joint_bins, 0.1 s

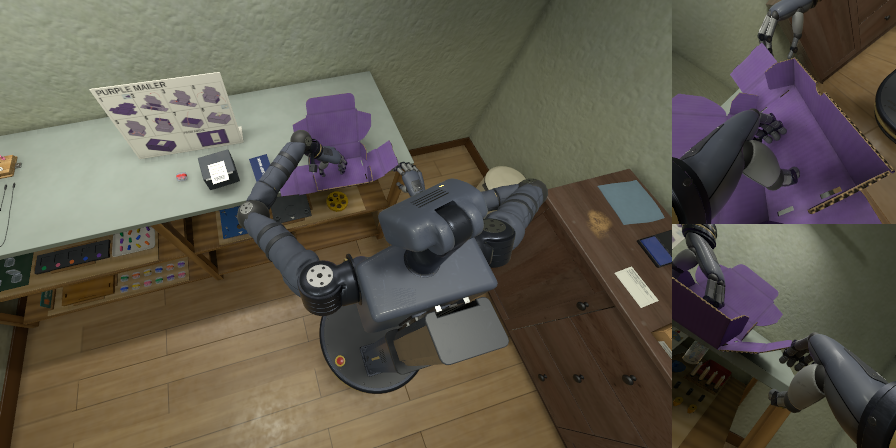R joints 57 61 -104 135 -41 -76 106, 478 -183 832, 73 6 -68, 67 6 74, 45, tips 15 17 124, 20 76 125, 4 78 125, -12 77 121, -27 80 109. L joints 72 28 -74 75 101 -69 -53, 574 59 817, 0 0 -100, 3 100 0, 56, tips 15 -14 124, 21 -87 125, 4 -83 125, -13 -86 122, -27 -88 109. Torso joints 589. Base. Camera -113 254 1810, 42 -14 -90, -27 -96 2

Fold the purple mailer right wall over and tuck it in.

139 131 132 133 154 138 117 0 129 140 122 128 121 126 128 123 127 128 128 128 128 128 128 128 128 128 128 128 128 128 161 128 128 128 128 128 128 128 128 128 128 128 128 128 128 128 128 128 128 128
